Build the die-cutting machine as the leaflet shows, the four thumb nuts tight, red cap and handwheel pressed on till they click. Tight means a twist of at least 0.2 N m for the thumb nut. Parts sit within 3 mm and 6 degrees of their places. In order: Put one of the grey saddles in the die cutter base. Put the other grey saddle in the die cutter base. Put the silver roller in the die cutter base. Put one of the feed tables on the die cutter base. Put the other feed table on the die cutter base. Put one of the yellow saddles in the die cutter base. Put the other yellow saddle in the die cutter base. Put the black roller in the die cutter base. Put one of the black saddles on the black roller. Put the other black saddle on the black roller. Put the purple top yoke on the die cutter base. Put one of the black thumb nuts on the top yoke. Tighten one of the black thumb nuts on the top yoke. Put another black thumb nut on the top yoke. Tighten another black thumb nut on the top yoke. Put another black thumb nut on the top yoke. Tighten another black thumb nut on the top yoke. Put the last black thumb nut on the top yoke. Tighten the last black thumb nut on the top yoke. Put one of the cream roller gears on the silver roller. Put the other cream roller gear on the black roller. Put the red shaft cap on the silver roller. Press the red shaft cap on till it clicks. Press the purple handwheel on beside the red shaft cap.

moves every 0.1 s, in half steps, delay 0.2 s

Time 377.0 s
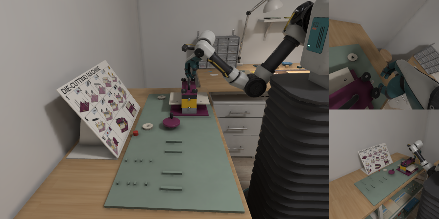C526 R534577511499600500462500593023t513531623i523569625m506570625r490540566l479539559e602580470

R500498462t503495501
R482496465t504497501
R485496477
hold
R501496498
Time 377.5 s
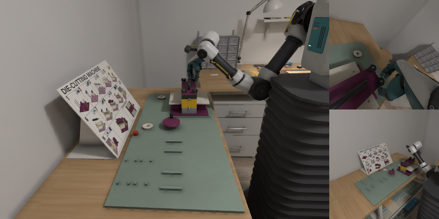C526 R534577503500600500462500592030t515525624i523569625m506570625r490540566l479539559e602579461

hold
hold
hold
R488498506
R473498514
R472498522
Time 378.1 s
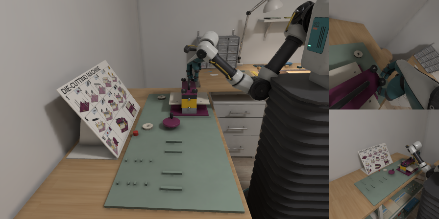C526 R533577503500600500462500592030t515524624i523569625m506570625r490540566l479539559e601579462

R481496523
R493496528t500508499
R505498529t498510499
R521498532t496512499
R534498528t492510498
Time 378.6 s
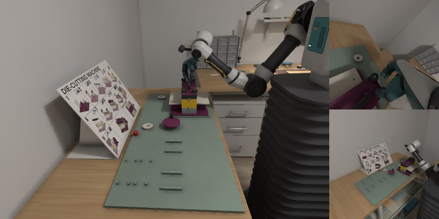C526 R528577508500600500462500592037t520517625i523569625m506570625r490540566l479539559e598577469

R544498509t489504499
R543496485t494500500
R528496466t500496501
R512496456t502495501
R491496457
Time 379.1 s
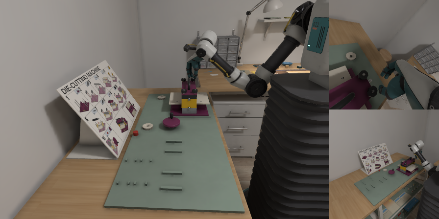C526 R536577511499600500462500592025t512529624i523569625m506570625r490540566l479539559e604581470

R479496462
R483496479t501499500
hold
R501498498
hold
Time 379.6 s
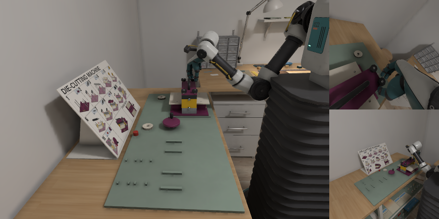C526 R533577503500600500462500592030t515525624i523569625m506570625r490540566l479539559e602579461

hold
R503496497
hold
hold
R501498498500460500500
R501498498500422500500
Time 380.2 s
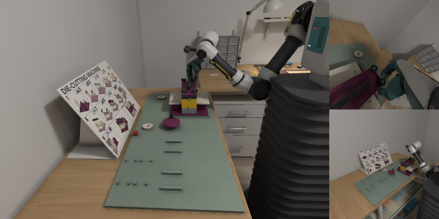C526 R534577503500600500462500592030t515525624i523569625m506570625r490540566l479539559e602579461

R503496500500406500500
R503494500500404500500
R503496497500406503500
R503496497499412502500
R503496497500414500500
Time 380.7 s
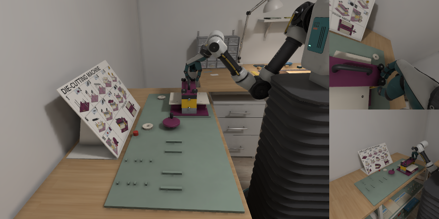C526 R533578503500600500408500538030t515525624i523569625m506570625r490540566l479539559e612584481

R501494496499416502500
R501496496497412500500
R501498496498406499500m501502501
R501500496498404499500
R500498497497404500500
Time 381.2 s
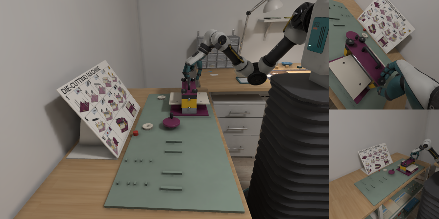C526 R534577503500600501408501460029t515525624i523569625m506569625r490540566l479539559e620573514

R500496497497402500500
R500494497497402500500
R500494497497420500500
R500494497497458500500
R503496497500488500500
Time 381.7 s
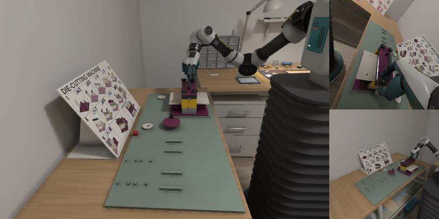C526 R533577503500600500469500405029t515525624i523569625m506569625r490540566l479539559e608565517

hold
hold
hold
hold
Rt500505500i500495500m500495500
hold
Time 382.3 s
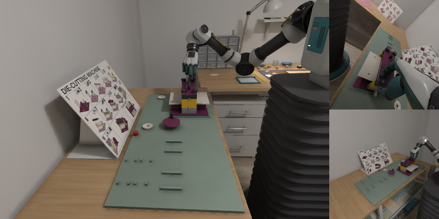C526 R534577503500600500474500403030t515525624i523569625m507570625r490540566l479539559e606564516

Rt500505500i500495500m500495500
Rt500504500i500495500m500495500
Rt500499500i500494500m499500500
R501498498500508500500t500507498i500496499m499496498
R501498498500540500500t502522492i498491496m499490495r500500497l500500498
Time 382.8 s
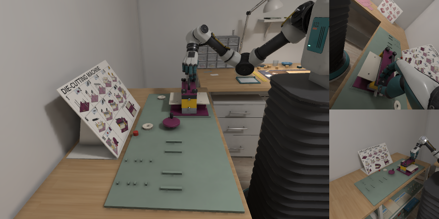C526 R534577502500600500474500404020t515529625i524563626m506565626r490540566l479539559e606564516

R503498500500576500500t503528489i498488495m500487494l501500497
R504496498500594500500t503525490m500489495r500500497
R503496497500598500500t503526490i497485495m500487495r500500497l501501497
R500496497502600501500t505529488i497484494m499485494r500500497
R500496497502594501500t506531486i497483493m499484493r500500497l500500498
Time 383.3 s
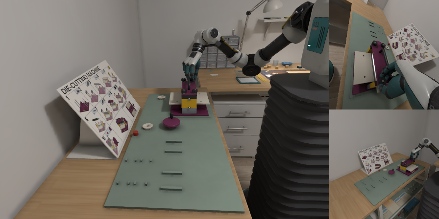C526 R534578503501600499421500438016t514532623i524563625m506564625r490540562l479540556e619569519

R501494498500560500500t507533485i496482493m499483493r500500497l500500498
R500496500500524500500t509534484m500482492l500500498
R499496502t512534484r500501498l500501498
Rr500501498
hold
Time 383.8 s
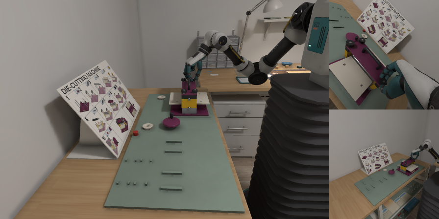C526 R534577502499600499402499479015t510532623i524562625m506563625r490540558l479540553e621577509

Rt512535484r499501499l500501499
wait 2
R500496500501524498500t513535483i497481492r500502499
R500496500501546498500
R501496498501536498500
hold
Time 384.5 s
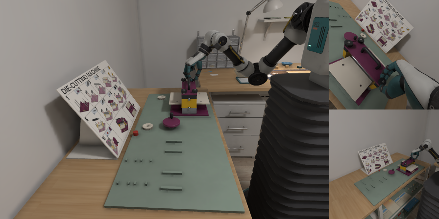C526 R534577502500600499401500490015t511532624i524562625m507563625r490543556l478542551e619580502

R502496501503504500500
Rt515535483
hold
Rt516535483
hold
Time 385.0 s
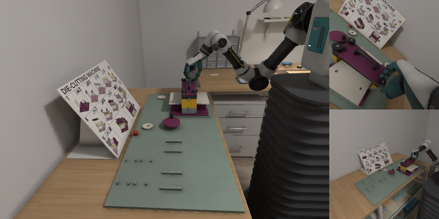C526 R534577502500600500400500501015t511532623i524562625m507563625r490543556l478542551e618581499

hold
R501496498500516500500t516536482
R501496498500530500500
R501496498500524500500
hold
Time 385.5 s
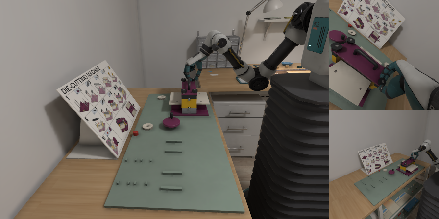C526 R534577502499600500400499508015t512532624i524562625m507563625r490543556l478542551e616582494

R501496498501504498500t517536482i496481492
hold
hold
hold
Rt518536481
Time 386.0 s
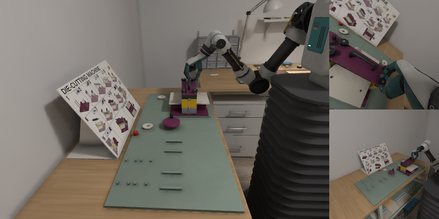C526 R534577502500600500401500515016t512532624i523562625m507563625r490543556l478542551e615582492

hold
hold
R501496498500518500500
R501496498500530500500
R501496496500524500500
hold
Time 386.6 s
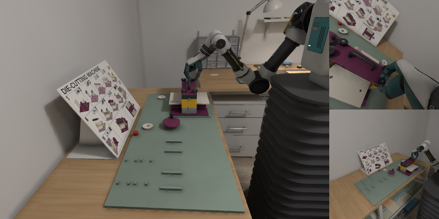C526 R534577503500600500402500522016t513532624i523563625m507562625r490543556l478542551e614583487

hold
hold
hold
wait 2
R501496498500516500500
R501496498500526500500
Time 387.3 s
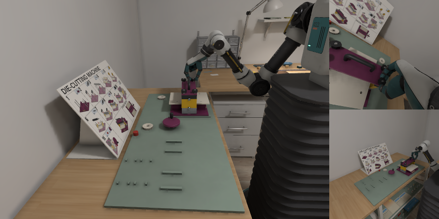C526 R534577503500600500404500527016t513532624i523563625m507562625r490543556l478542551e613583486

R503496497500520500500
hold
R501496498
hold
hold
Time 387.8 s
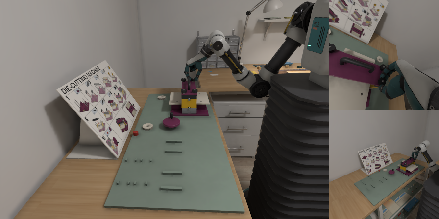C526 R534577503500600499407500537016t512532624i523562625m507563625r490543556l478542551e612584481

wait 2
Rt510519493i499490496m499491496
Rt499500500i500499500m500499500
Rt500498500i500502500m500502500
Rt501496500i499505500m500504500
Rt503493500i499507500m500507500r500499502l500499501
Rt504493500i500507500m499505500r500497503l500500503
Rt503497500i501502500m499502500r500499505l500499503
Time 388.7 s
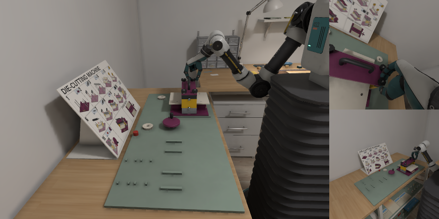C526 R534577503500600499408500538026t512526624i523567625m507567625r490543556l478541551e612584481

Rt502500501r500499503l501498506
R501494498
R501488498r500499505l500500503
R501478498t500501500l500500502
R503466497r500500504
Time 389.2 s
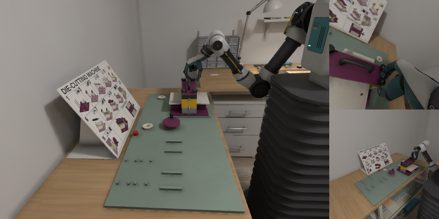C526 R534577503500600499408500539031t515524625i524569625m506570625r490540562l478539558e611583481

R503464497
R500470497
R500482497
R503490497
hold
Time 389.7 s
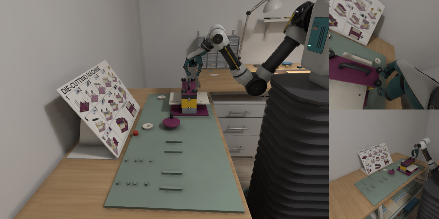C526 R533570503500600499408500539030t515524624i524569625m506570625r490540566l478539559e606581482

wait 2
Rt500499500i500502501m500499500
Rt500492501i499511502m499492496
Rt500479502i496523502m499478478
Rt500470499i494528499m500478463
Rt500473497i496523497m499487461
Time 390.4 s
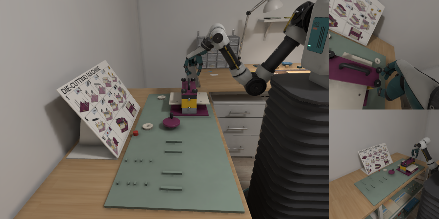C526 R534570503500600499408500539040t515515626i522582628m507558617r490540566l478539559e606581481

Rm500495477
Ri497505498m501499489
Rm501499494
hold
R501494498502498501500t501511501i499488501
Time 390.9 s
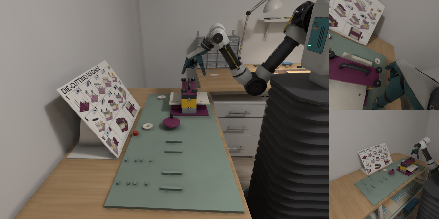C526 R534570503500600499408500539070t515488623i516603625m506544577r490540566l478539559e606581481

R501486498503494500500
R497482497504486501500t500514501i499488500
R490480500507478503500t500512500i500491499
R482486503509470505500t500506500i500496500m500500499
R471496507509466505500t500518499i501483499m500500497r500500498l501500498
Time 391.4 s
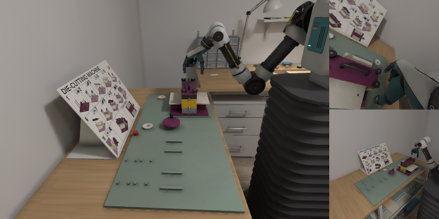C526 R532567503499600503404498530046t515504625i515588625m506543575r490540566l478539559e605580484

R464506510509464505500t500505500i500494500m500500499r500499500l501500500
R461512510508462506500t501518498i501482498m500500498r500500498l500500499
R461514510508462506500t500494500i500507500m500500502r500500501l500500501
R461516510511464506500l500500501
R460516509511464506500
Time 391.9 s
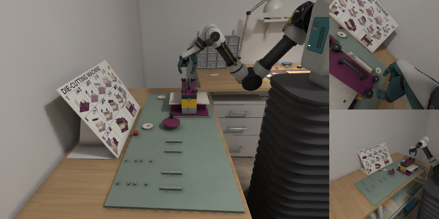C526 R523570506493599509400493496023t516520624i516572625m506543573r490540565l479539558e606577494

R460516509509462508500
R461516510509462508500
R462516513511462506500
R460514511509464505500
R461514510509464505500
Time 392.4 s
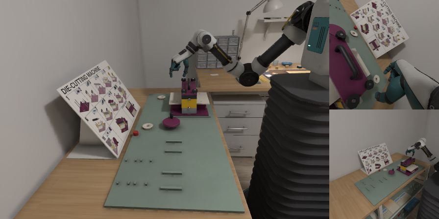C526 R511575509484598515408490462039t515510624i515583625m506543575r490540566l479539559e604574500

R461514510509462508500
R461514510509462508500
R460514511511464506500
R462514513511464506500
R463518511511462506500
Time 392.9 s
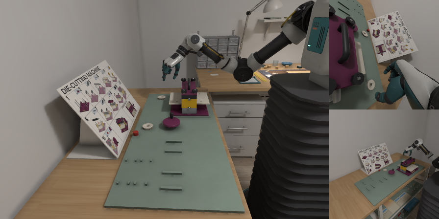C526 R500580513474595516427491432039t515509624i515583625m506543575r490540566l479539559e597567503

R466520511511462506500
R474526507509464505500
R483536505509464505500
R492544501511464506500
R498548499511466506500
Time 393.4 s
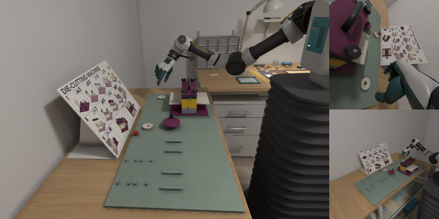C526 R491587516465593513454495411039t515509624i515583625m506543575r490540566l479539559e588558503

R503540497507472503500
R504526498505482504500
R504512498503490503500
R504504498
hold
